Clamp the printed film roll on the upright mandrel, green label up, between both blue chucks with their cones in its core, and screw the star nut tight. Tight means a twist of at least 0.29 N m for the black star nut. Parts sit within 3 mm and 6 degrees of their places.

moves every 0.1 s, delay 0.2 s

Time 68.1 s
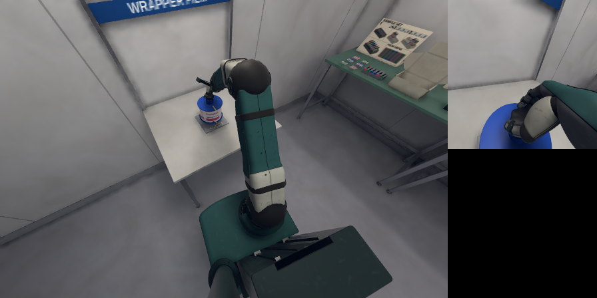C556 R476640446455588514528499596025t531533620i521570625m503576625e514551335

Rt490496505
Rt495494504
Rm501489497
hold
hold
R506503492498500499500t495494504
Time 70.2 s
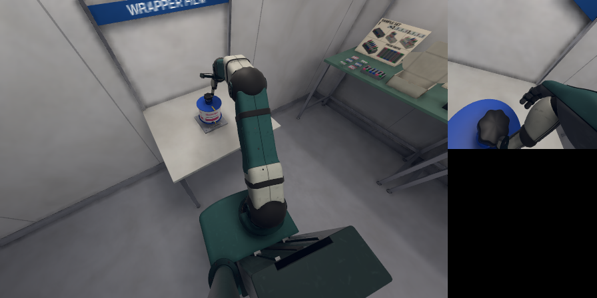C556 R482640453484599498498502600074t513497622i521586625m504586625e513559346

R464498498503480490500t514508503
R471499512502487494500t515508503
R479500525501494497500t515511502
R492501529502496497500t507513501
R507501526503495496500t502512500
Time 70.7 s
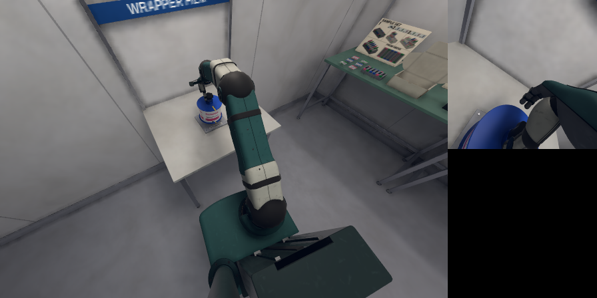C556 R466642452500600499469501595072t515499624i521586625m504586625e507562345

R518499518503494494500t499507500
R523500508503493493500t495502500
R524502495503493493500t493496500
R523502483504492493500t491490501
R515502471504490493500t493482501
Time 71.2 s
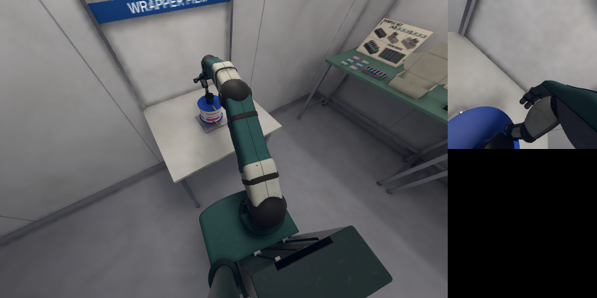C556 R474641460511599505458500591047t520524623i521586625m504586625e509570350

R505501464504489493500t499478501
R495499465504489494500t505479500
R489498472504489494500t508486499
R493499485502493496500t505495500
Rt502504500
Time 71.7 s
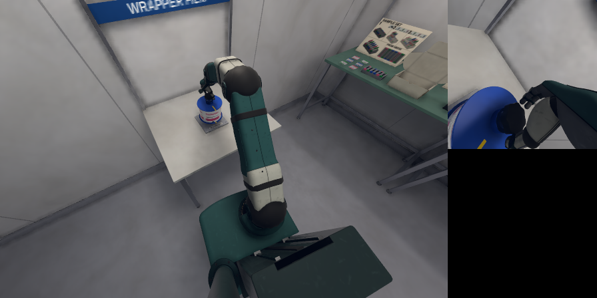C556 R476641447520597515442499581068t512503624i521586625m504586625e510557341

Rt500507501
hold
Rt500506500i500495500m500495500
Rt500505500
Rt500505500i500495500m500495500
